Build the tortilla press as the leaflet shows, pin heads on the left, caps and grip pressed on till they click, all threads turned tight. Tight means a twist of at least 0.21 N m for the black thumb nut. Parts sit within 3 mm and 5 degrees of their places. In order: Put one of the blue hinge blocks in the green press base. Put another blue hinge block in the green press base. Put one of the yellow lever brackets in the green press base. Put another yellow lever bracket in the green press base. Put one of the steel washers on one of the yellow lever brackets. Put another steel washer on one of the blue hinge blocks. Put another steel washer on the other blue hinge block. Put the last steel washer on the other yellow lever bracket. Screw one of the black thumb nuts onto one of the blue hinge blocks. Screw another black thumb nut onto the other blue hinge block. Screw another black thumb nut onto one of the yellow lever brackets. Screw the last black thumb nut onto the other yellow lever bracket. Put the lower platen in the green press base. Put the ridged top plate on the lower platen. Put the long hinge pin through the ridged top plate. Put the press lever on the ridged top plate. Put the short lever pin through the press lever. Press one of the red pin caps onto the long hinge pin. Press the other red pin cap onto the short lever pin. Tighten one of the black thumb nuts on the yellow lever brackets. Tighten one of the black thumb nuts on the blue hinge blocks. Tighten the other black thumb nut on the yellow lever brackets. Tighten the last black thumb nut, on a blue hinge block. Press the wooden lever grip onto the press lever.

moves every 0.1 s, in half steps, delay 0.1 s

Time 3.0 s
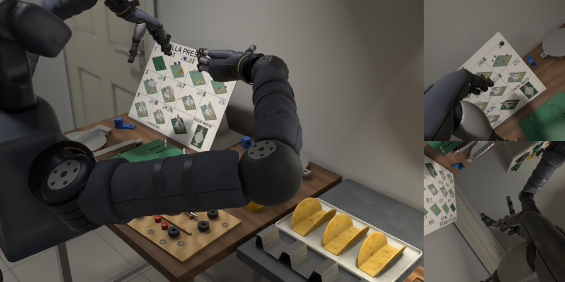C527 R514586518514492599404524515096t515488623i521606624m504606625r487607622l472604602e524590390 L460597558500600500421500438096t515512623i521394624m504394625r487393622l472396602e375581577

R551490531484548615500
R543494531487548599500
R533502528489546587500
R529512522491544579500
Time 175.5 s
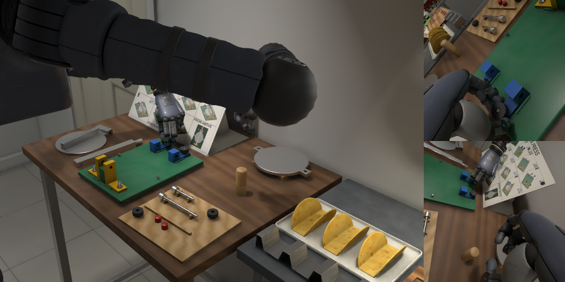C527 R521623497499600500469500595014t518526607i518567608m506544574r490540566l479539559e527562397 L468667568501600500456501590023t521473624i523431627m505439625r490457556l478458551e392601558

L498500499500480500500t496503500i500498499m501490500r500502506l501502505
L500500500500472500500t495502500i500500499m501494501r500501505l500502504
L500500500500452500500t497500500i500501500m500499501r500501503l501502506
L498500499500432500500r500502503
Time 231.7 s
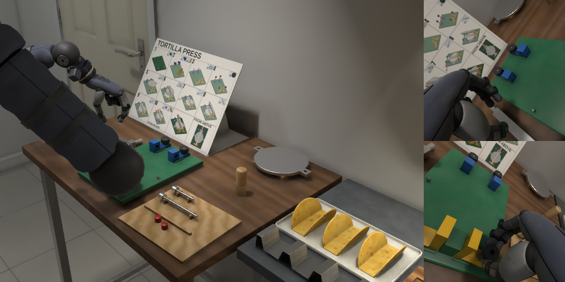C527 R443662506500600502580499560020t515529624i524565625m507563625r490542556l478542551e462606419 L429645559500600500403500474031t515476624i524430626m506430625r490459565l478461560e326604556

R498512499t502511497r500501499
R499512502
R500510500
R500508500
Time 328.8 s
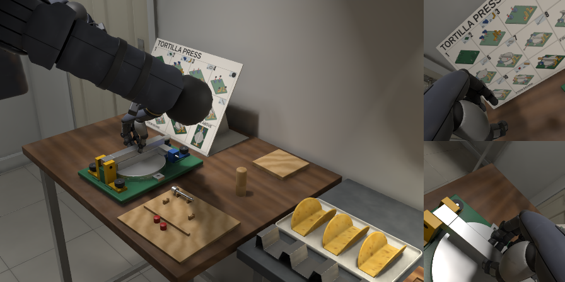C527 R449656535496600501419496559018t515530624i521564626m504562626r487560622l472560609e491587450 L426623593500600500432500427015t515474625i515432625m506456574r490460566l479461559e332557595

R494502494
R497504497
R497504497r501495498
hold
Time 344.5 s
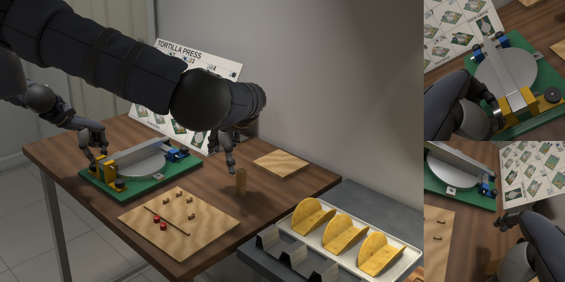C527 R509646500500600500463500593096t515488623i524606624m506606625r490540567l479539560e498570408 L425659523516598485431500428004t516466624i516440625m506455563r490457556l478458551e335610561

Le460528430
Le462526424
Le465524419
Le470520419
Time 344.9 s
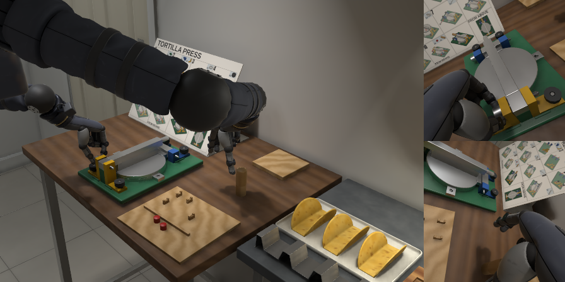C527 R509646500500600500463500593096t515488623i524606624m506606625r490540567l479539560e498570408 L425659523516598485431500428004t516466624i516440625m506455563r490457556l478458551e326616547

L501500498e481512441
L501500498500500500500e492504474
hold
hold
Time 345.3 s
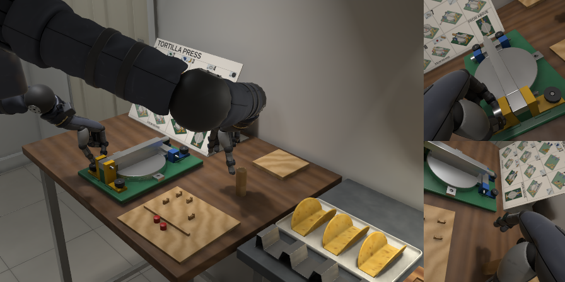C527 R509646500500600500463500593096t515488623i524606624m506606625r490540567l479539560e498570408 L425659523516598485431500428004t516466624i516440625m506455563r490457556l478458551e322619535

hold
hold
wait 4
R483500488501496498500t500505501i500497501m500499500 Lt504478491i504523490
R462502475501490498500t500515502i500485502m500490500 L500498500t502490497i502511497
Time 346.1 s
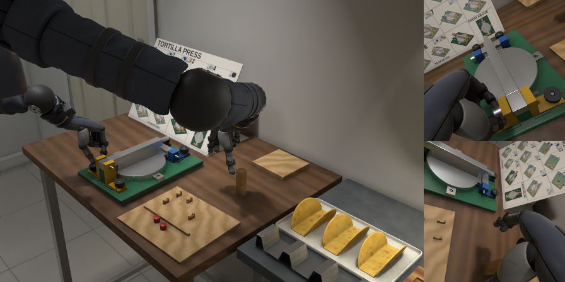C527 R509646500500600500463500593096t515488623i524606624m506606625r490540567l479539560e498570408 L425659523516598485431500428004t516466624i516440625m506455563r490457556l478458551e322619535

R443506462502478494500t500516501i500484501m500488500 L501498498t500501500i499500500
R430508456504466493500t500513500i500487500m500488500 Lt499502500i495498500
R425512452507460492500t500511500i500490500m500488500 Lt499503500i498498499
R427514453507460492500t500514500i500488500m500488500e490490467 Lt500502500i499498499
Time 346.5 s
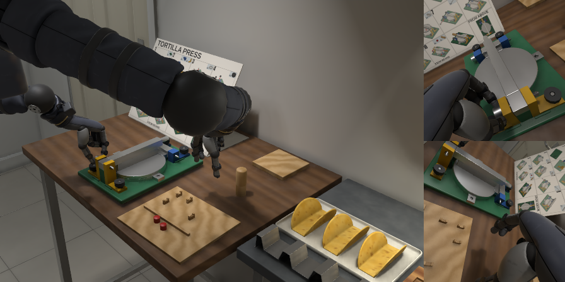C527 R498647493504600502449501586073t515504624i524589625m506595625r490540567l479539560e496569402 L425659523516597485431500428007t516468624i517438626m506455563r490457556l478458551e322619535

R428518456507458492500t500516500i500488500m500488500
R428524457506458494500i500488500m500488500 L499496502i499499500
R430532456508458494500t500509500i500488500m500488500 L496476505t500501500m500501504r500501504l500502503
R438536459508458494500t500507500i500495500m500488500 L491456508497500497500l500501503
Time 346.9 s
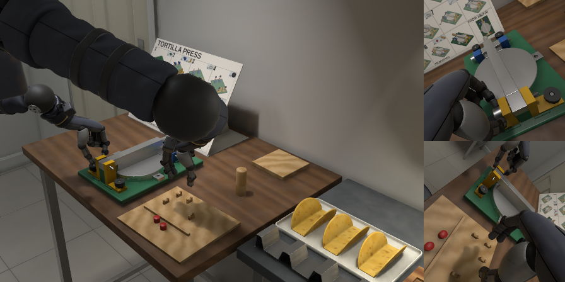C527 R483651483509599509425500566043t515520624i524576625m506580626r490540567l479539560e494568395 L425658523516597485431500428009t516470624i516436625m506455563r490457556l478458551e322619535

R448544466508462494500t500502500i500495500m500495500 L487446508486500485500m500501508r500502507l501502506
R457548476508468496500t500503500m500495500 L485446508471500472500l500500504
R473544485504482499500t500505499i500495499m500497499r500500499l500500499 L483460507464502463500m500500504r500499503l500500503
R487534494500492500500t500501500i500499500m500497500l501500500 L483480507461502458500m500500502r500500502l500500502
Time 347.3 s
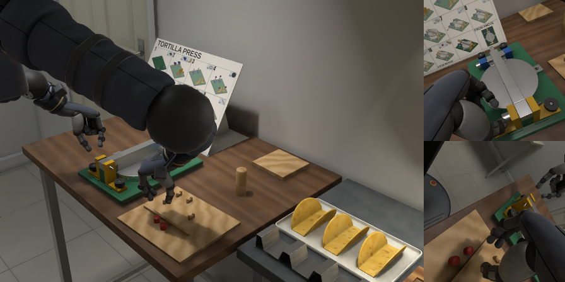C527 R471660476509598518410500543029t515525624i524568626m506570626r490540567l479539560e492571393 L423648524526593475431500428009t516471624i515436625m506457570r490459563l478460556e315615539

R496520499m500499500 L484498505459500457500m500500502r500500502
R500508500500500500500 L484510503459500459500m500500502r500501502
L484524503459502457500m500500502l500500501
L486534504459502457500m500500502r500501501
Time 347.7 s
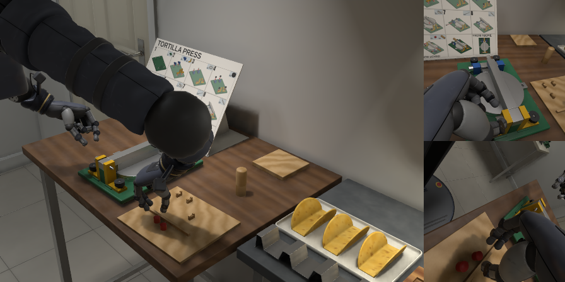C527 R469665476508598519408500539026t515526624i524567626m506567625r490540566l479539560e491574395 L420645524551570450430500428009t516471624i515436625m507457572r490459565l478460558e300604543

L489546503462500460500
L491556503469500467500l501501501
L493554502480500479500
L498544499489500488500
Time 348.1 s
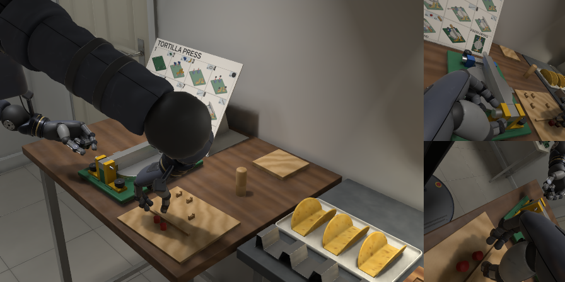C527 R470665476508598519408500540026t515526624i524567626m506567625r490540566l479539560e491574395 L418654525566537435430500429009t516471624i515436625m507457574r490460566l478460559e298603542

L501524498
hold
hold
R501514498
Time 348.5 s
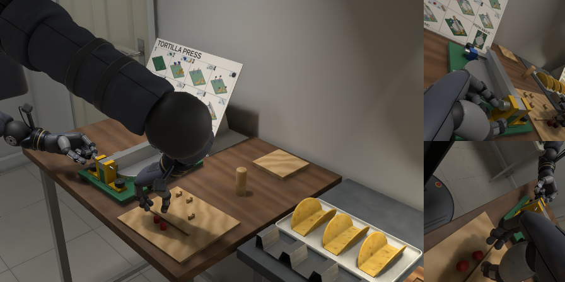C527 R470665476508598519408500540026t515526624i524567626m506567625r490540566l479539560e491574395 L418660524568530433430500429009t516471624i515436625m507457574r490460566l479461560e301606541

R501528498
R500534500 L500500500
R501530498
R500518500
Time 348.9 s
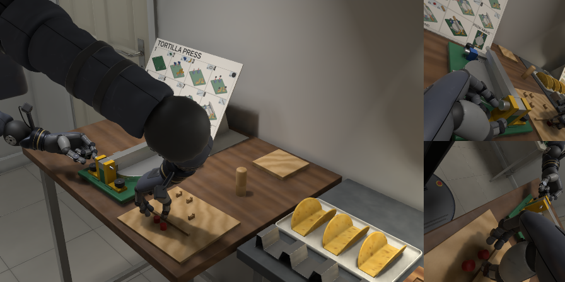C527 R470670475508598519408500540026t515526624i524567626m506567625r490540566l479539560e491576396 L418660524568531433430500429009t516471624i515436625m507457574r490460566l479461560e301606541

R498506499
Re503498505
R500506500
Rt501501500
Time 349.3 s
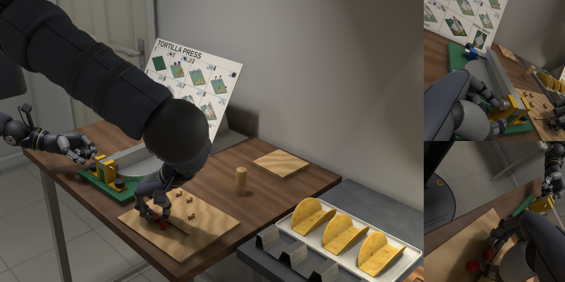C527 R470671475509598519408501540027t514526624i524567626m506567625r490540566l479539560e491577397 L418660524568531433430500429009t516471624i515436625m507457574r490460566l479461560e301606541

Rt501504500i500495500m500496500
Rt501505500i500494500m500495500
Ri500494500m500495500
Rt501505500i500494500m500495500
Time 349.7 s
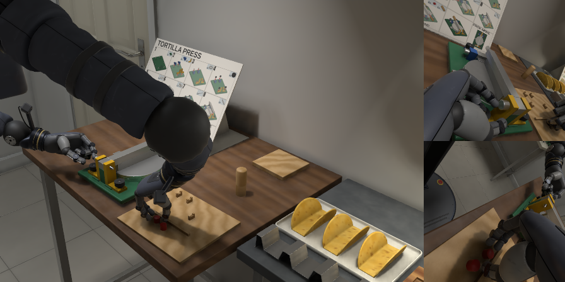C527 R470671475509598519408501540022t514527624i524563626m506564625r490540566l479539560e491576397 L418660524568531433430500429009t516471624i515436625m507457574r490460566l479461560e301606541

Rt501505500i500494500m500495500
Rt501504500i500494500m500495500
Rt500505500i500493500m500495500
Rt500501500m500499500
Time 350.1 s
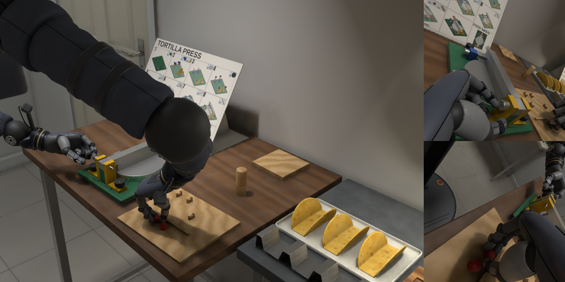C527 R470672475509598519408500540011t515532624i524557626m506559626r490540566l479539560e491577397 L418660524568531433430500429009t516471624i515436625m507457574r490460566l479461560e301606541

Rt500506498i499497498m500498498l500500499
Rt501512496i498496497m500495497r500500497l500500498
R500496500l500500497
R499472504t502510497r500500497
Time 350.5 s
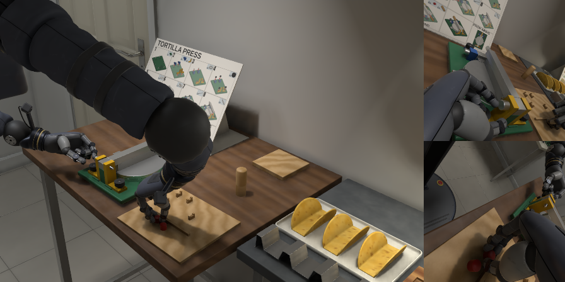C527 R470672475508598519408500540009t515533624i524554626m506558625r491540565l479539559e491577397 L418660524568531433430500429009t516471624i515436625m507457574r490460566l479461560e301606541

R495448509497506501500r500500497l501500497
R488452517484522510500
R482468524472538516500t501509498r500500497l500500498
R482480530468544521500r499500497l500500498
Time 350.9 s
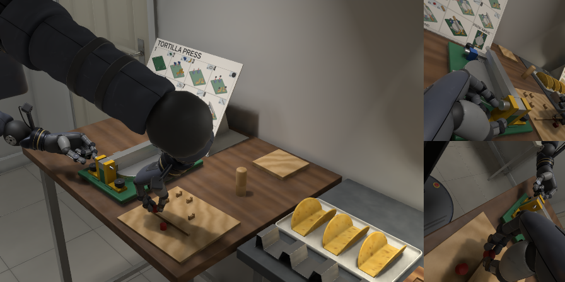C527 R468664477507599514411500546008t515533624i524555625m506558625r491540561l480539555e492574396 L418660524568531433430500429009t516471624i515436625m507457574r490460566l479461560e301606541

R481486532469546526500
R482490530470546528500t500509497r500501498l500501498
R482490530474546529500e508508528
R482492528477546531500
